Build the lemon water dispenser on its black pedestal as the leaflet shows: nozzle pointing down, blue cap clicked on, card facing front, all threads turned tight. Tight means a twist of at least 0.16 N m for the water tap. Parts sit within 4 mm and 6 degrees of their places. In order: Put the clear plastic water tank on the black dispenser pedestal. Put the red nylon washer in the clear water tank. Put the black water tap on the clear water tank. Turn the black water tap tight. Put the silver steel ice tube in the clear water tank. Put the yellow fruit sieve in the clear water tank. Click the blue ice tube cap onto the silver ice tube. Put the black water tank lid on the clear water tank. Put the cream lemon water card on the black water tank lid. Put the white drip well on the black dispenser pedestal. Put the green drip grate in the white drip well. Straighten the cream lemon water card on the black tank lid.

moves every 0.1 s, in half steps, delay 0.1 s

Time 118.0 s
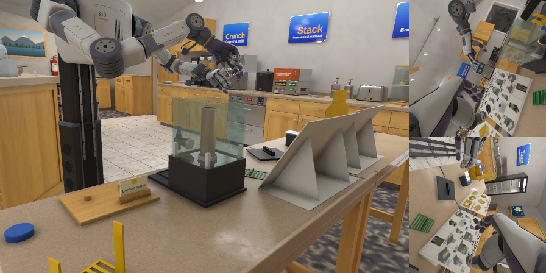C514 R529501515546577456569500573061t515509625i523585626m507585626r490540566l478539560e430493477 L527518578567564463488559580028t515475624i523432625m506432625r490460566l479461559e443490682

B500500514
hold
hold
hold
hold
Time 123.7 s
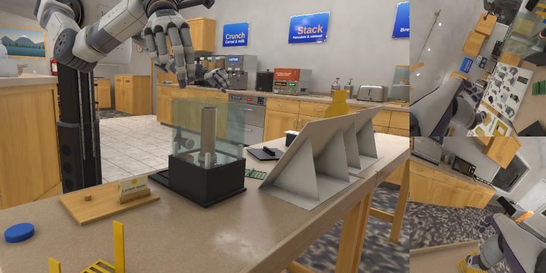C514 R486505374520597484506482402061t515509625i523585626m507585626r490540566l478539560e408490449 L527518584569564466485559579028t515475624i523432625m506432625r490460566l479461559e440490684

R426524443510538490500
R427526445509538488500
R426526443509538488500
R427526445508536491500
R431522447508534491500
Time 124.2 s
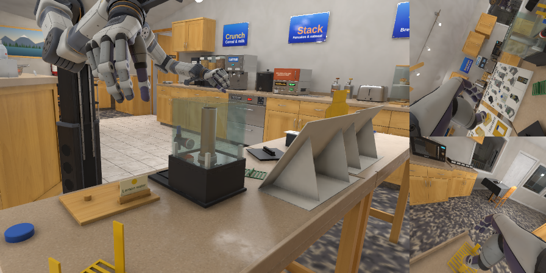C514 R468511359524596485472492404061t515509625i523585626m507585626r490540566l478539560e404489446 L527518584569564466485559579028t515475624i523432625m506432625r490460566l479461559e440490684

R439520453508532491500
R452516464507526492500
R464510472504520495500
R478506484502512499500
hold
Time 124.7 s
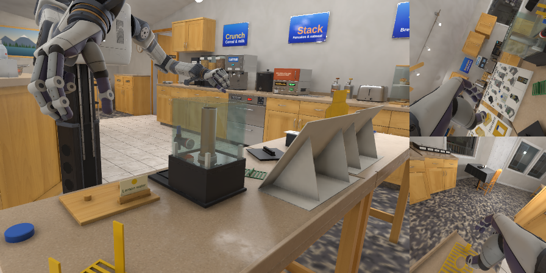C514 R455515349527595484451500413061t515509625i523585626m507585626r490540566l478539560e402485443 L526518584569564466485559579028t515475624i523432625m506432625r490460566l479461559e440490684

hold
hold
R503502500 L500502500
R501510502e499510498 L500510500e500510500
R500522500e496524498 L500524500e500524500
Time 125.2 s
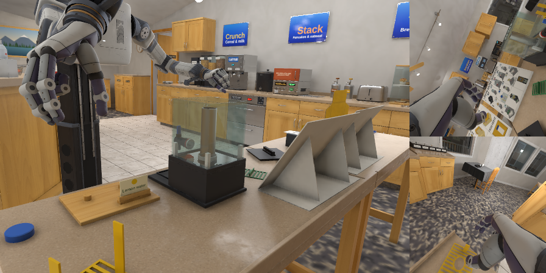C514 R454516349526595484450500413061t515509625i523585626m507585626r490540566l478539560e402485443 L527519584569564466485559579028t515475624i523432625m506432625r490460566l479461559e440491684

R500536500e497538500 L500536500e500538500
R502546499e500544500 L500546500e500544500
R502556499e500550503 L500554500e499552498
R500556500e498552501 L500558500e498554497
R500554500e498550501 L500554500e499552498
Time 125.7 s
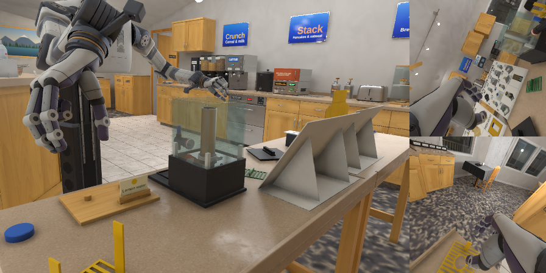C514 R454528349526595484450500413061t515509625i523585626m507585626r490540566l478539560e402497443 L527531584569564466485559579028t515475624i523432625m506432625r490460566l479461559e440502684

R500548500e500548500 L500548500e500548500
R500548500e500548500 L500548500e500548500
R500548500e500550500 L500548500e500548500
R500548500e500550500 L500548500e500548500
R500548500e500548500 L499548498e500548500
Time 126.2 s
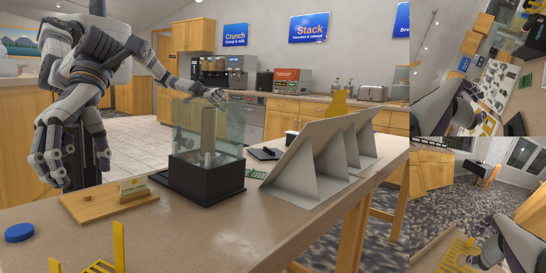C514 R454541349526595484450500413061t515509625i523585626m507585626r490540566l478539560e402509443 L527544584569564466485559579028t515475624i523432625m506432625r490460566l479461559e440515684

R500546500e500548500 L499546498e500546500
R500546500e500548500 L500544500e500546500
R500546500e500548500 L500546500e500546500
R500548500e500548500 L500548500e500548500
R500548500e500548500 L500548500e500548500
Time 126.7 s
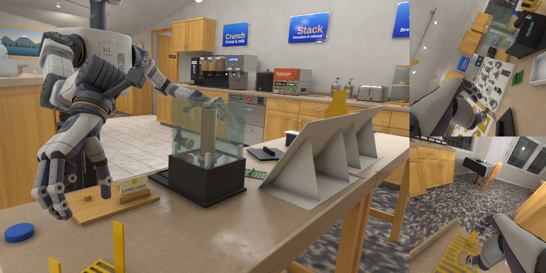C514 R454553349526595484450500413061t515509625i523585626m507585626r490540566l478539560e402521443 L526556584569564466485559579028t515475624i523432625m506432625r490460566l479461559e440527684

R500544500e500548500 L500544500e501544502
R500532500e499542498 L500534500e502538503
R500520500e499528498 L500520500e502524503
Re500512500
hold
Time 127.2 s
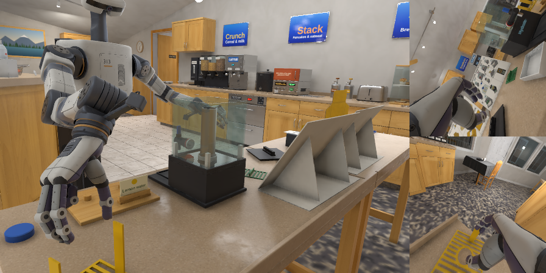C514 R454560349526595484450500413061t515509625i523585626m507585626r490540566l478539560e402530442 L526563584569564466485559579028t515475624i523432625m506432625r490460566l479461559e441535684

hold
hold
hold
Rt500498500i500503499m499501500
Rt500487500i500516497m499509499r500500503l500500502
Rt498472495i499527492m499525494r498510530l501500518
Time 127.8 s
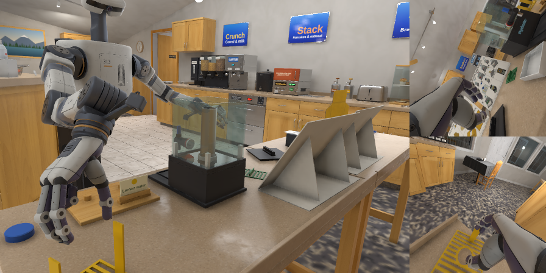C514 R454560349526595484450500413069t515505625i523590625m506587625r490540567l478539560e402530442 L526563584569564466485559579028t515475624i523432625m506432625r490460566l479461559e441535684

Rt499464487i498534486m499535488r496549548l497524542
Rt501471485i498528485m498531487r496580535l490565536
Rt500482487i499518489r499576507l490580506
Rt501492492m499511493r502538493l492557484
Rr502515493l500522485
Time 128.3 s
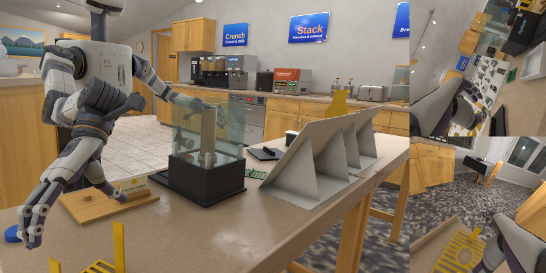C514 R454560349526595484450500413096t514465608i521629607m504627611r487624609l468616593e402530442 L526563584569564466485559579028t515475624i523432625m506432625r490460566l479461559e441535684

Rt501500499i500498501m500501499l502507492
R501514502t500501501m500499501r500504498
R502536503
R502552503l500501500
R503550500500500497500l500500501
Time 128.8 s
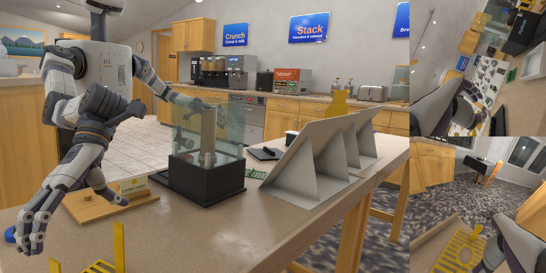C514 R455566350526595484450500413096t515465608i521628608m504629610r488629606l470623585e402532443 L526563584569564466485559579028t515475624i523432625m506432625r490460566l479461559e441535684

R502534499
Rl500501500
R500504500
Rl500501499
hold
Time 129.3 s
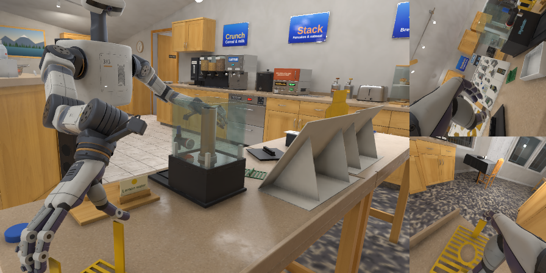C514 R455571349527595485450500413096t515465608i521628608m504629610r488629606l470624585e402533444 L526563584569564466485559579028t515475624i523432625m506432625r490460566l479461559e441535684

Rt500504504i500495505m500493506r500493506l501496505
Rt500511509i500490509m500488510r500488509l502490510
Rt500512509i500489509m500488509r500488509l502489510
Rt500510506i500487509m500487508r500488508l501489509
Rt500499499i500499500m500500499r500496503l500496503
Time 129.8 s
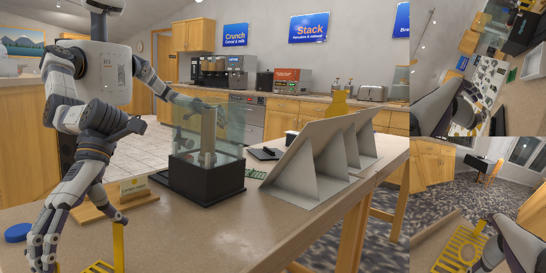C514 R455570349528595484450500413096t515474616i521618617m504617620r488615617l472612596e402533444 L526563584569564466485559579028t515475624i523432625m506432625r490460566l479461559e441535684

Rt500500498i499497500m500501498
Rt500501499i499499499
Rt500507503i500494503m500496502r500497502l500498502
Ri500493504m500495503
Rt500506503i500491504m500494503r500496502l500496503
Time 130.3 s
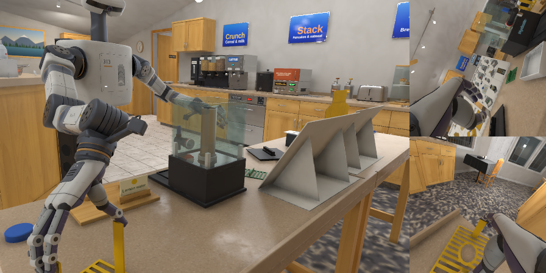C514 R455570350527595484450500413096t515478617i521616618m504615620r488612619l472609599e402533444 L526563584569564466485559579028t515475624i523432625m506432625r490460566l479461559e441535684

Rt499507503i499489505m500493503r500496502l500496503
Rt499508503i499488505
R500498500t499509503i499487505m500493502 L500498500
R500490500t499510503e502484499 L500490500e499488498
R500478500e502470499 L500476500e499476498
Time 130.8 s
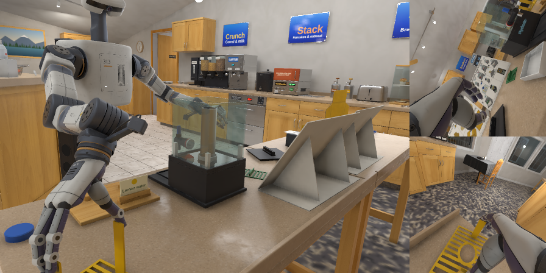C514 R455570350527595484450500413096t515480618i521616619m504615621r488608621l472605602e402532444 L526562584569564466485559579028t515475624i523432625m506432625r490460566l479461559e440534684

R500462500500500500500e502458499 L500462500e499462498
R498452501e502454499 L500454500e501456502
R500440500e502450499 L500444500e504446502
R500440500t498508502i500487505m501492502e500450497 L500444500e502446503
R500448500e499452498 L500448500e501450502
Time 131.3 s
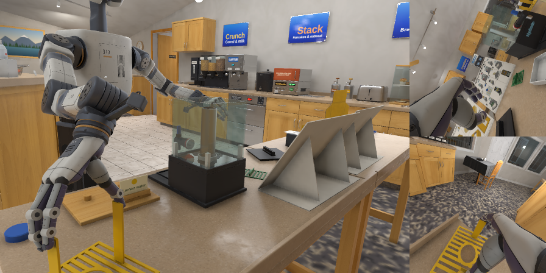C514 R455557350527595484450500413096t515480618i521616618m504615621r488608621l472605602e402521444 L527550584569564466485559579028t515475624i523432625m506432625r490460566l479461559e441522684

R500454500i500486505e500454500 L500454500e500456500
R500456500i499485506e500456500 L500456500e500458500
R500454500e500454500 L500456500e500456500
R500454500e500452500 L500454500e500454500
R500454500e500452500 L498456501e500454500
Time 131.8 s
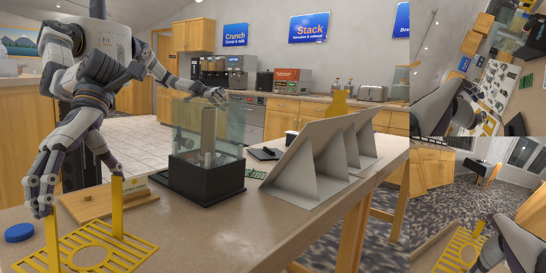C514 R455547349527595484450500413096t515480618i522616619m505615621r488608621l472605602e402511444 L527539584569564466485559579028t515475624i523432625m506432625r490460566l479461559e441513684

R500452500t498507502e500454500 L500452500e500454500
R500454500e500454500 L500454500e500456500
R500454500e500454500 L500454500e500456500
R500456500e500456500 L500458500e500456500
R500456500e500456500 L500458500e500458500
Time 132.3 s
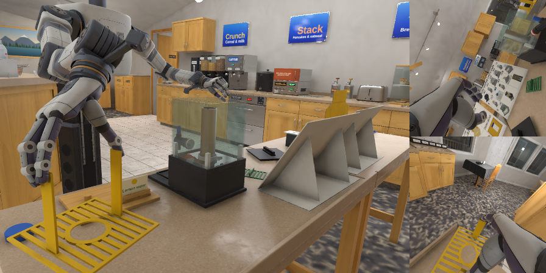C514 R455535349527595484450500413096t515480618i522616619m505615621r488608621l472605602e402499444 L527528584569564466485559579028t515475624i523432625m506432625r490460566l479461559e441501684

R500458500e500456500 L500458500e500458500
R500462500e501458502 L500462500e499460498
R498470501e501462502 L500472500e498466497
R498484501e501476502 L500484500
Rt498506502i499484505e502492499
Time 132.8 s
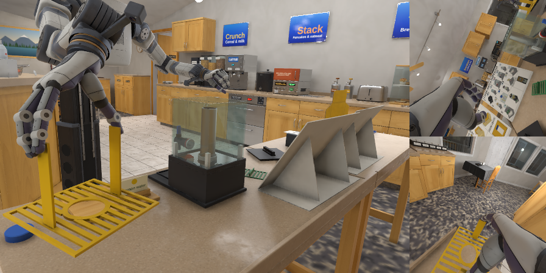C514 R455526349527595484450500413096t515480618i522616619m505615621r488608621l472605602e402489444 L526519584569564466485559579028t515475624i523432625m506432625r490460566l479461559e441491684

hold
hold
hold
hold
R503486510500494500500
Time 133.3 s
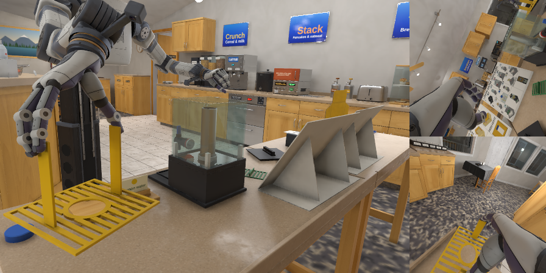C514 R455526349527595484450500413096t515479618i522615619m505614621r488608621l472605602e402488444 L527518584569564466485559579028t515475624i523432625m506432625r490460566l479461559e440490684

R509474521500486500500
R513466533500476503500
R517460542500470503500
R522458551500464503500
R524454557500462500500
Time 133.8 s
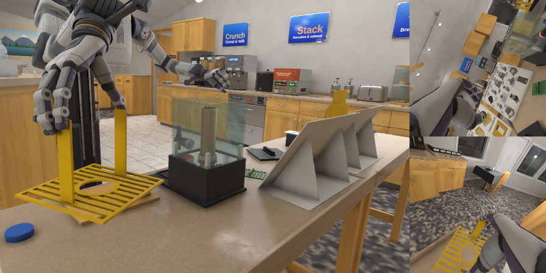C514 R459517358528595490469499405096t515479618i522615619m505614621r488608621l472605602e397495446 L527518584569564466485559579028t515475624i523432625m506432625r490460566l479461559e440490684

R523454560501460502500
R524454557500460503500
R524456557500458503500
R525454559501458502500
R525454559501460502500e490496493
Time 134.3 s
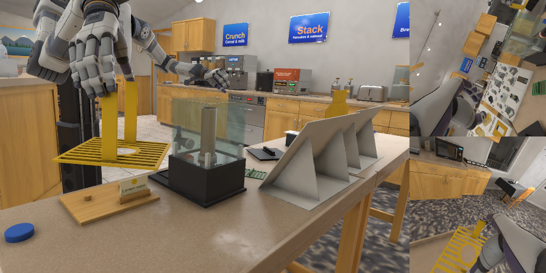C514 R465506374528596500505498400096t515479618i522615619m505614621r488608621l472605602e393499446 L527518584569564466485559579028t515475624i523432625m506432625r490460566l479461559e440490684

R525454556501460502500
R524454557498460501500
R525452559500460500500
R525454559501460502500
R527454558501460502500t499507502i498485506
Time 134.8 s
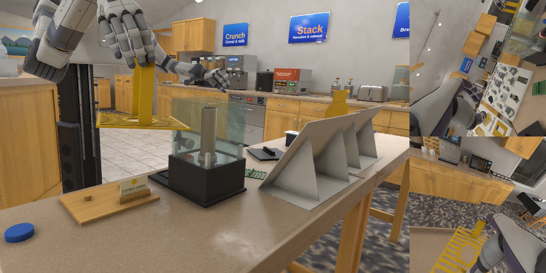C514 R471494389525596509539498408096t515479618i522615619m505614621r488608621l472605602e393497445 L526518584569564466485559579028t515475624i523432625m506432625r490460566l479461559e440490684

R527454558500460503500
R525456559500460503500i498483506
R525458559500460503500
R525464559501460502500
R527468558501460502500i499484505
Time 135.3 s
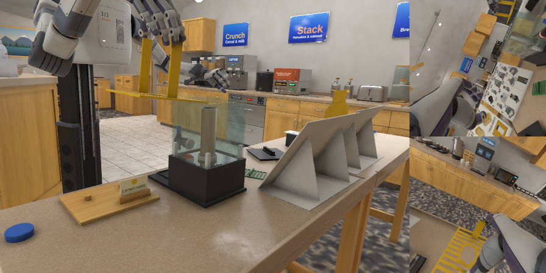C514 R477484404518597516569499427096t515478618i521615620m504614622r488608621l472605602e398492444 L527518584569564466485559579028t515475624i523432625m506432625r490460566l479461559e440490684

R527474558500460500500
R527482558500460503500
R525486559500460503500
R525490559500460503500
R525494559500460500500
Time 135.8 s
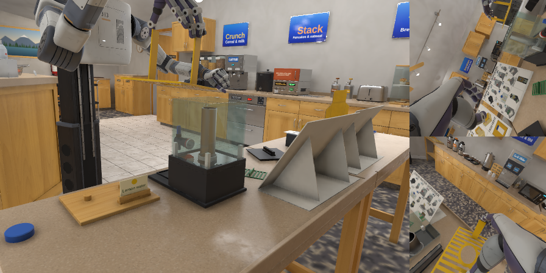C514 R484479420510597521590500456096t515478618i521614620m504614622r488608621l472605602e404489445 L527518584569564466485559579028t515475624i523432625m506432625r490460566l479461559e440490684

R526498561501460502500
R525500559501460502500
R528502559500460503500
R528504559498460501500
R526502561498460501500
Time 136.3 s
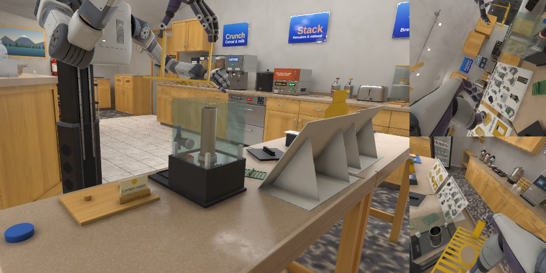C514 R490479435500597522599502490096t515478618i521614620m504614622r488608621l472605602e410487449 L527518584569564466485559579028t515475624i523432625m506432625r490460566l479461559e440490684

R525502559501460502500
R525502559501460502500
R526504561500460503500
R526502561500460503500e526478511
R526502561500462503500e522476509
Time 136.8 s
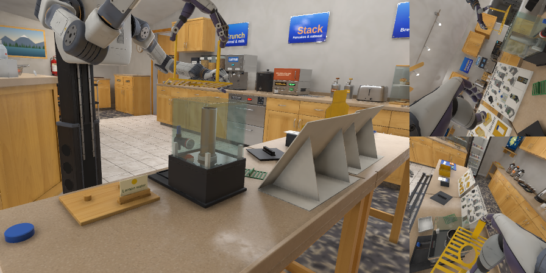C514 R496480450490597520596504526096t515478618i521614620m504614622r488608621l472605602e418483453 L527518584569564466485559579028t515475624i523432625m506432625r490460566l479461559e440490684

R525502559500462500500
R526502561500460500500e529476518
R526504563500460503500e527470515
R525506559500462503500
R524512555501464502500
